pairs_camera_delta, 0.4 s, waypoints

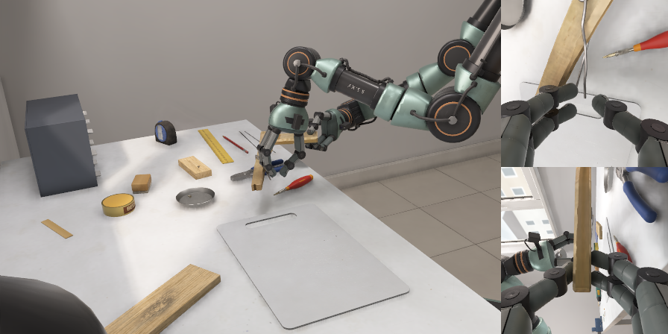R 158 -79 1346, -59 34 -74, 6 93 37, 9, tips 0 -14 145, 12 12 146, -12 12 146. L 60 4 1147, -21 94 26, 91 9 41, 14, tips 0 16 145, 12 -15 147, -12 -15 147. Camera 1302, -6 -92 -39

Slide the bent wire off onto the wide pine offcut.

R: position x=+0 y=+0 z=+0 rotation rx=-0.1 ry=-0.1 rz=+0.2 grip=-9 thumb thumb_x=+0 thumb_y=+25 thumb_z=-14 index index_x=+0 index_y=-18 index_z=-8 middle middle_x=+0 middle_y=-17 middle_z=-7 | L: position x=+39 y=-13 z=+27 rotation rx=-2.6 ry=-21.2 rz=-8.7 grip=+1 thumb thumb_x=+0 thumb_y=+0 thumb_z=+0 index index_x=+0 index_y=+0 index_z=+0 middle middle_x=+0 middle_y=+0 middle_z=-1
